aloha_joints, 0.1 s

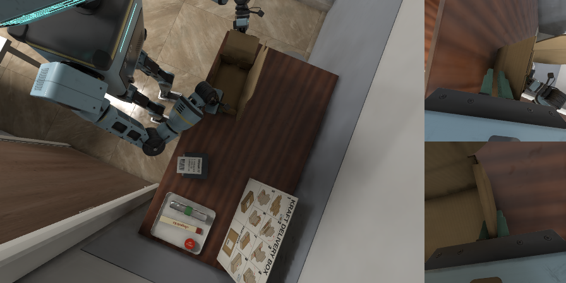R joints 52 17 -60 98 22 -92 63, 477 -72 22, 36 -2 -93, -6 -100 0, 9. L joints 30 35 -11 90 83 -71 10, 497 255 64, 31 -74 -59, -4 -63 77, 12. Torso joints 486. Base. Camera 504 -337 1127, -2 9 -100, 96 28 0
[0.516, 0.609, -0.184, 1.566, 1.457, -1.241, 0.178, 0.11, 0.911, 0.303, -1.050, 1.706, 0.380, -1.600, 1.093, 0.08, 0.486, 0.000, 0.000, 0.000]

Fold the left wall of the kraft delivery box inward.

[0.533, 0.600, -0.196, 1.672, 1.393, -1.258, 0.300, 0.11, 0.904, 0.300, -1.058, 1.698, 0.363, -1.580, 1.101, 0.05, 0.485, 0.000, 0.000, 0.000]
